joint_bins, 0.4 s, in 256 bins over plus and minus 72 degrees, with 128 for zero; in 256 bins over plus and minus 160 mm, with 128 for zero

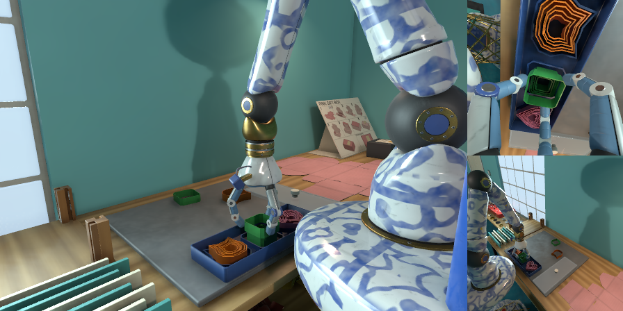R joints -32 18 -14 142 12 21 18, 330 91 63, 0 0 -100, 98 -19 0, 63, tips 0 -39 146, 35 20 146, -34 20 146. Torso joints 515. Base. Camera -122 499 354, 78 -59 -23, -61 -79 -3

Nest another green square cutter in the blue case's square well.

130 131 130 128 130 125 126 87 128 128 128 128 128 128 128 128 128 128 128 128 128
